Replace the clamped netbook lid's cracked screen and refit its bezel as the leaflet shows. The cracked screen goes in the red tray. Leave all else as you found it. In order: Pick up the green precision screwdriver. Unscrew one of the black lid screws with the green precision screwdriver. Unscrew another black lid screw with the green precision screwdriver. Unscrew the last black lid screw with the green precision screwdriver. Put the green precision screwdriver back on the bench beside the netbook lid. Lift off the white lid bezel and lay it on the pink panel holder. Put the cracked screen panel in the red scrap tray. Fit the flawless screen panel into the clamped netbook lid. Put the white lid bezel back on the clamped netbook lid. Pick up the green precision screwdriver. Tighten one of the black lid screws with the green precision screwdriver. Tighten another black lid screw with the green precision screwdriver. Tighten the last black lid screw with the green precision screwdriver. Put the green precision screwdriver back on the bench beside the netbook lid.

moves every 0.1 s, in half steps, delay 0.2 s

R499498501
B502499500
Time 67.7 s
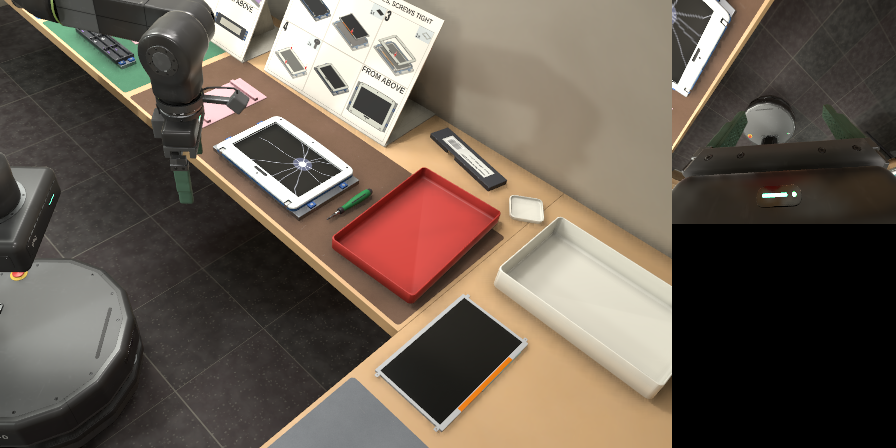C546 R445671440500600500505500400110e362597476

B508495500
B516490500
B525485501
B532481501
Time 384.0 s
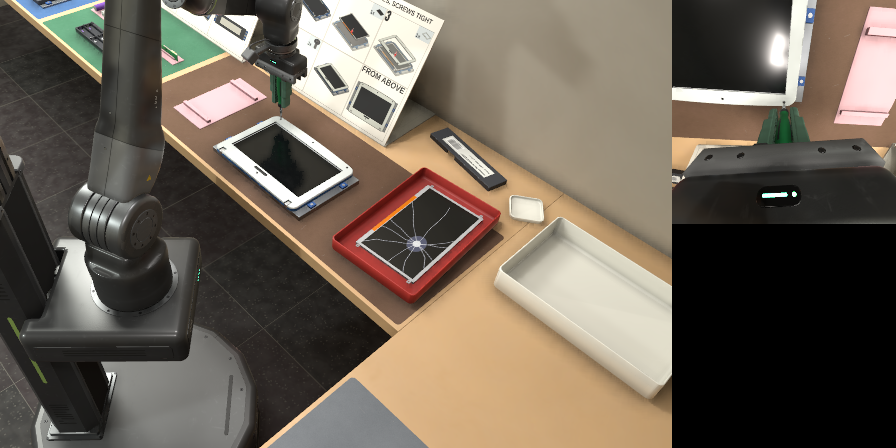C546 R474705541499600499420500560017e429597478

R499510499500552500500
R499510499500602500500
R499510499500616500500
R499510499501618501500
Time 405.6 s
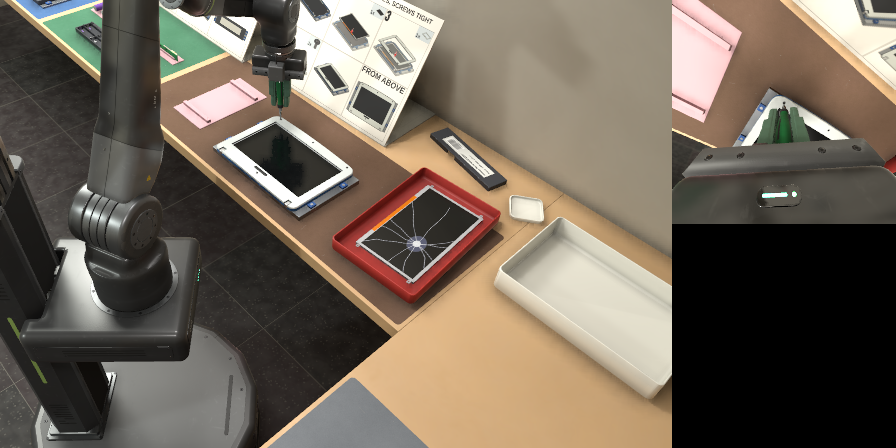C546 R474705541501600501594499467017e428596477

R501510499503618500500
R501510499503620500500
R501510499500620500500
R501510499500618500500
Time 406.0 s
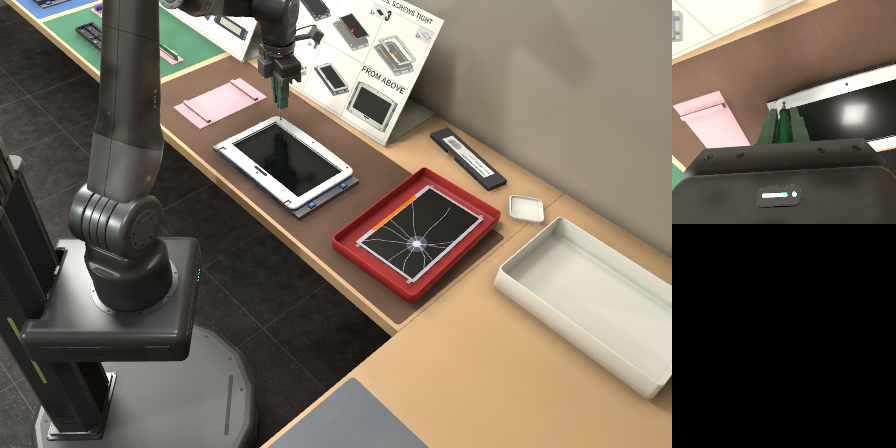C546 R474705541501600501533500406017e428596477

R501510499500618500500
R501510499501620501500
R501510499503620500500
R501510499501618499500
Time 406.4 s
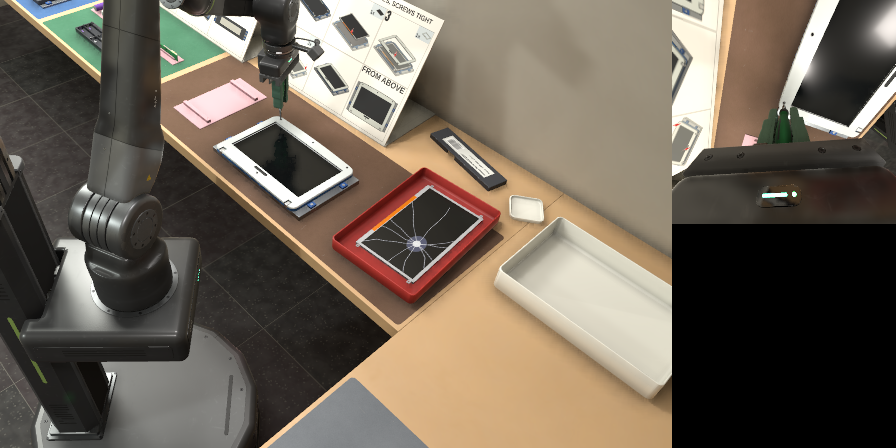C546 R474705541501600499447500415017e428597478

R501510499500618500500
R501510499500620500500
R500510497500612500500
R500510497500570500500
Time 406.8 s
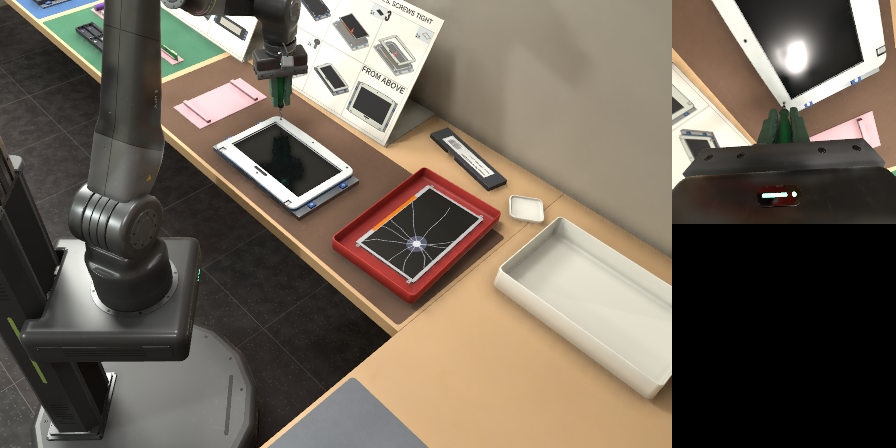C546 R474705541500600499401500488017e429597478

hold
R501510499500506500500
hold
R500508500
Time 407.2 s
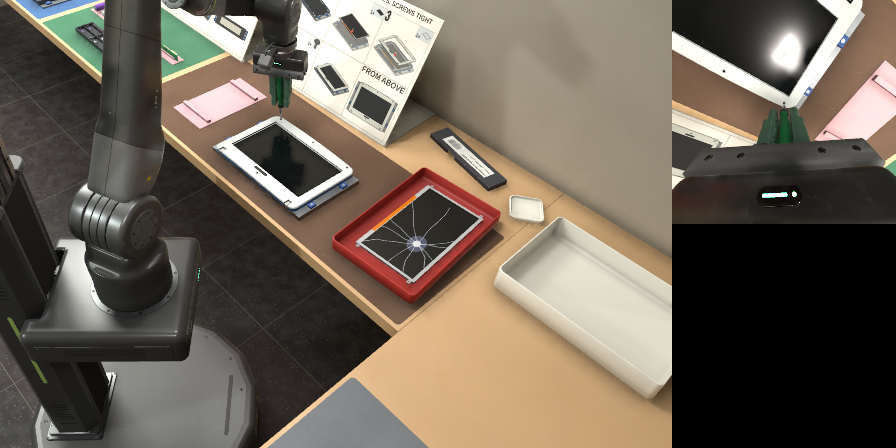C546 R474705541500600499402500518017e429597478

R500502497501496499500
R500496497501482499500
R500494497500444500500
R500494500500406500500
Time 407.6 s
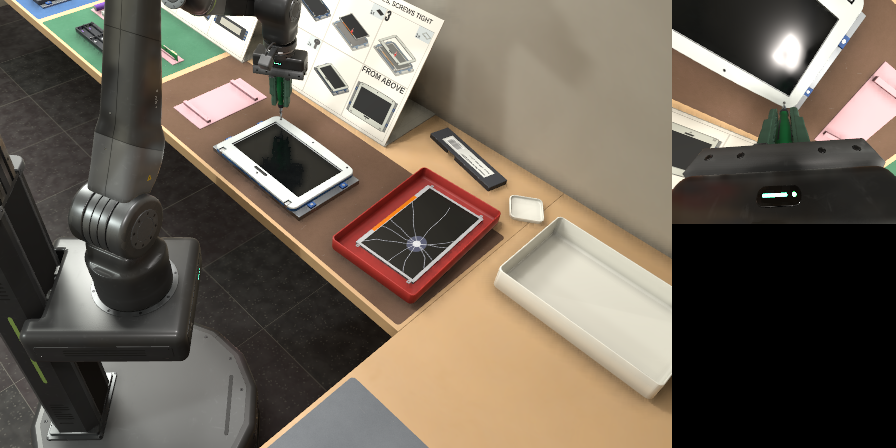C546 R474705541500600499401500512017e428597477

R500496500500390500500
R500498497500388500500
R500500497500388500500
R501500499500386500500
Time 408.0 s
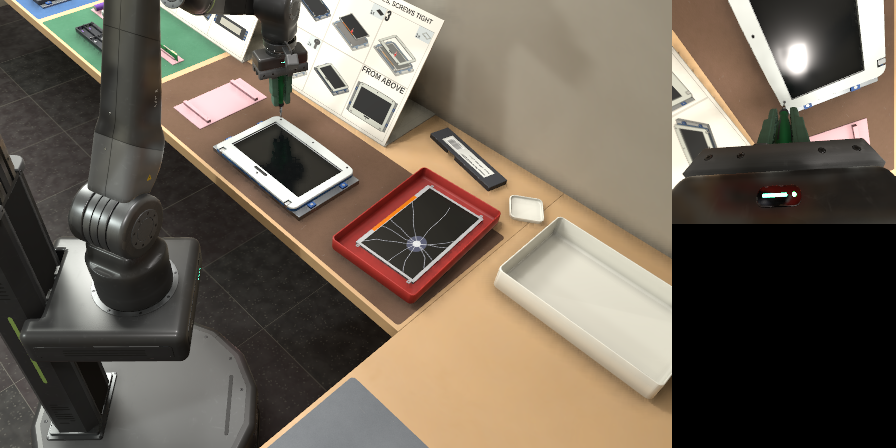C546 R474704541501600499421500438017e428596477

R500498500500386500500
R499498499500388500500
R499498499500386500500
R499500499500386500500
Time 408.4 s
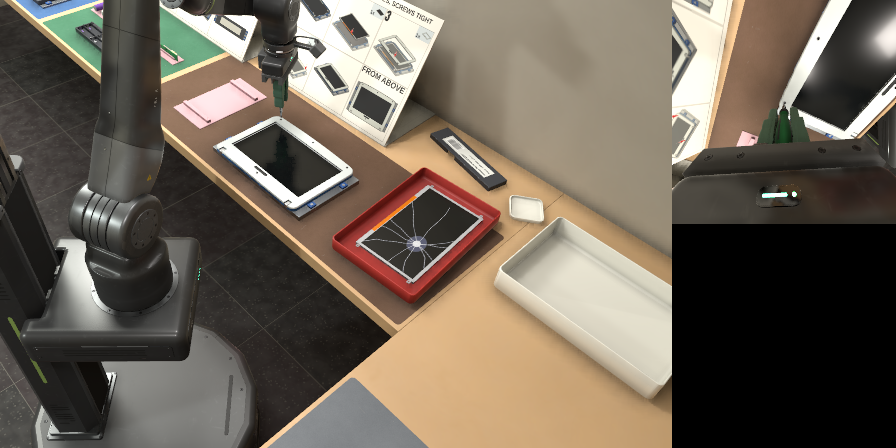C546 R474704541501600500486500401017e428596477

R499500499500386500500
R500498497500386500500
R500498497501388499500
R499500499501388499500
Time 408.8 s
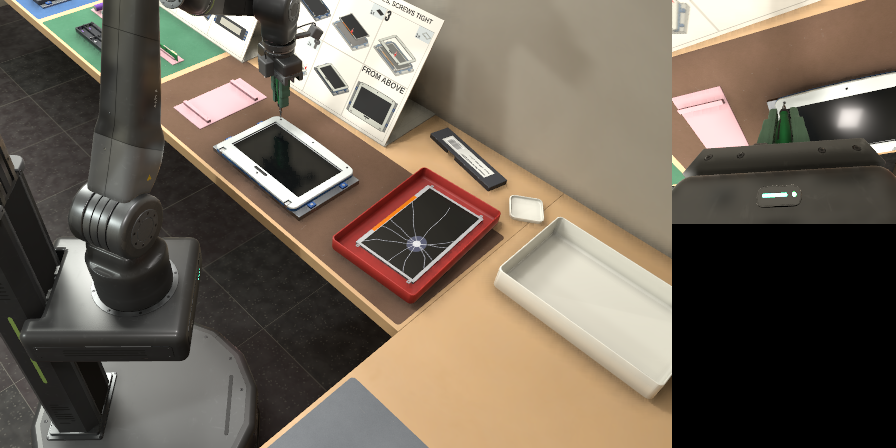C546 R474704541501600501575500434017e428596477

R499500499499386499500
R499498499499386499500
R499498499500386500500
R500498497500386500500
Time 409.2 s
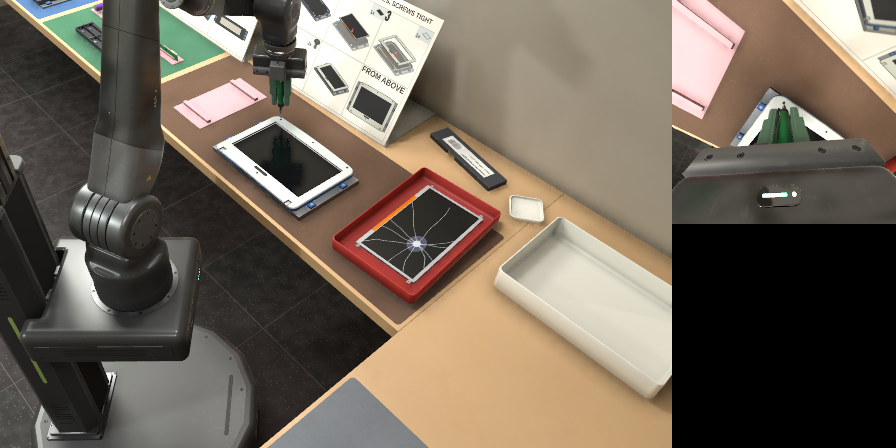C546 R474704541500600501599500516017e428596476

R500500497500386500500
R499498499500386500500
R499498499501386499500
R500498497501386499500
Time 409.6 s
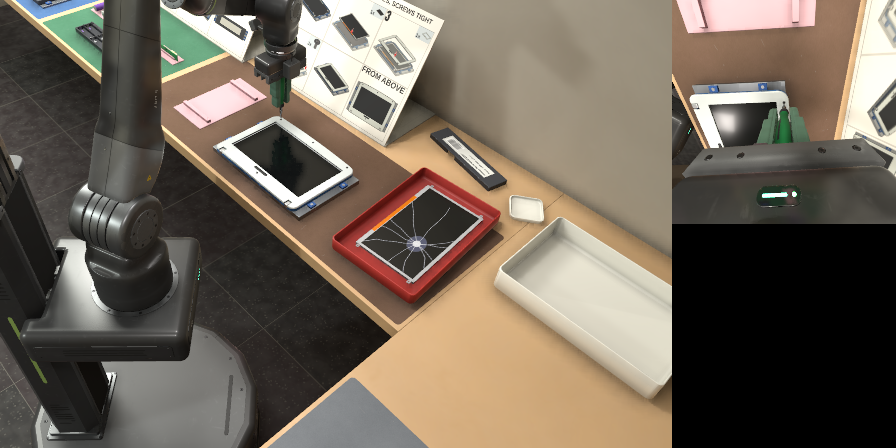C546 R474704541499600501560500580017e428596477

R500498497500388500500
R501500499500388500500
R501500499500386500500
R500500497501392499500
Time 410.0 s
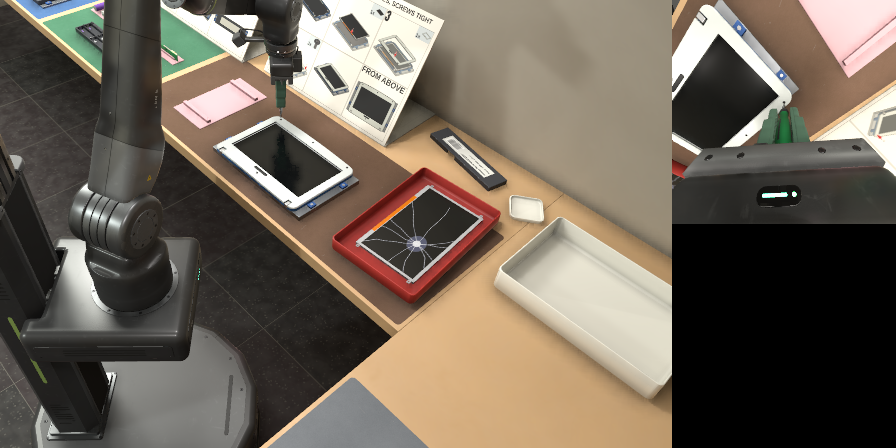C546 R474704541499600500467500594017e429597477

R497506497501428499500
R499512499500466500500
R500510500500486500500
hold
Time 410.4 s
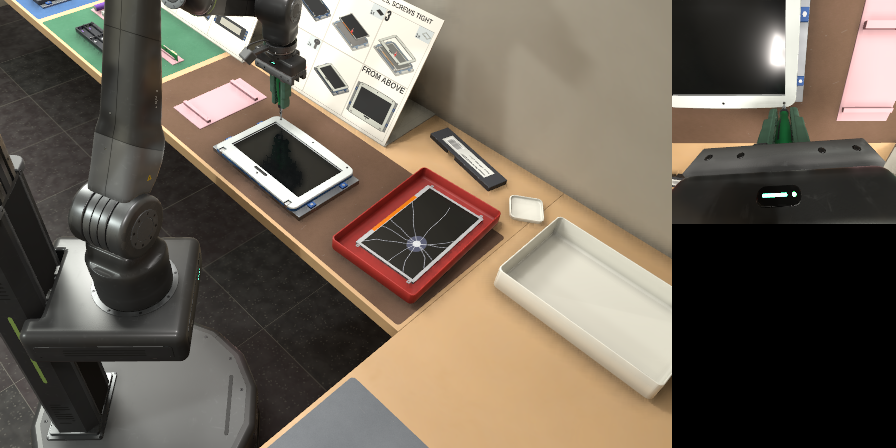C546 R474705541500600499421500562017e429597478

hold
hold
hold
R501510499500510500500
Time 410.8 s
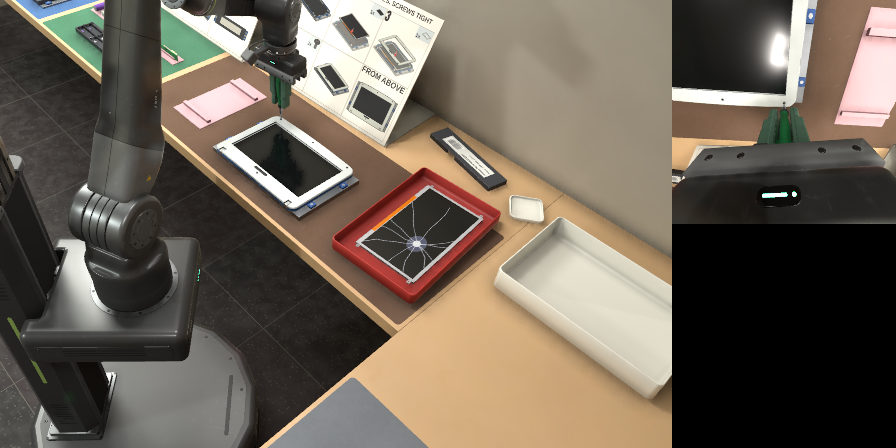C546 R474705541500600499420500560017e429597478

R501510499500552500500
R499510499501596501500
R499510499501614501500
R500510500500618500500
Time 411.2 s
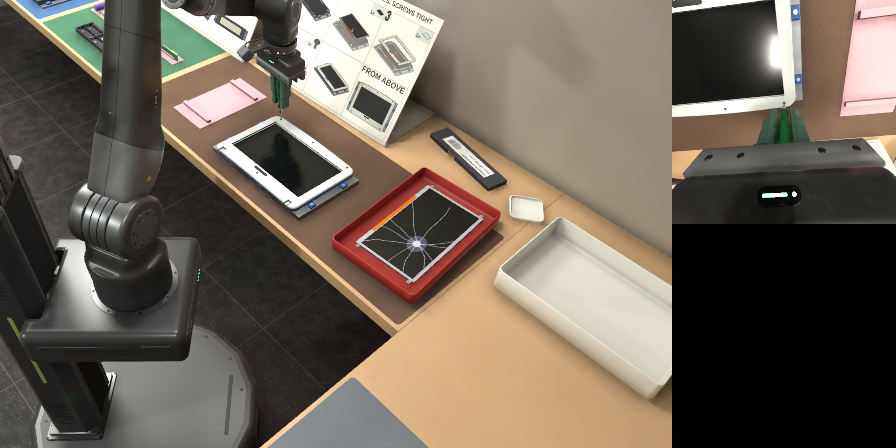C546 R474705541499600500447500585017e429597478

R500510500500618500500
R500510500501618501500
R500510500501620501500
R500510500501620501500
